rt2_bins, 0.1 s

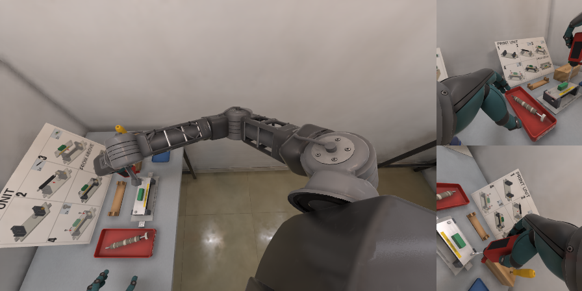R 591 -89 1053, 25 -28 -93, 74 67 0, 37, tips 17 19 125, 21 71 126, 4 70 125, -13 67 122. L 409 188 962, 32 -44 -84, -94 -27 -22, 72, tips 15 -3 124, 21 -90 125, 4 -90 125, -13 -91 121. Camera 189 -58 1591, 21 -43 -88, -90 -44 0

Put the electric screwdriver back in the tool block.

0 128 128 128 128 128 128 200 128 126 129 128 128 128 128 128 128 128 127 128 128 128 128 128 128 128 64 128 128 128 128 128 128 128 128 128 128 128 128
